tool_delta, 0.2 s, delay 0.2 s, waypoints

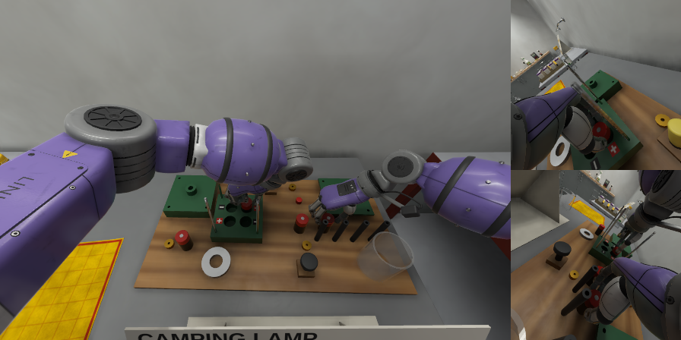R 198 490 275, 0 100 0, -100 0 9, 35, tips 15 21 124, 24 70 126, 6 72 125, -10 40 66. L -27 471 322, 0 100 2, 98 1 -18, 30, tips 15 -22 125, 25 -67 126, 6 -67 126, -10 -43 56. Base. Head 0 47. Camera 1287, 0 73 68, 100 0 0

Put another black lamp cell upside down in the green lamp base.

R500500500499500501478t500506500i500496500m500492500r500500499 L504493419478508502522t500508500i499487500m500487500r500502506 B501500500 E500496
